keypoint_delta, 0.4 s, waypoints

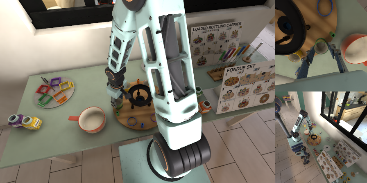R -119 667 387, -10 99 6, -49 0 -87, 55. Base. Camera 750, 0 83 56, 100 0 0

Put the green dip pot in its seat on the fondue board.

R497513501494500493504500509 B500500500
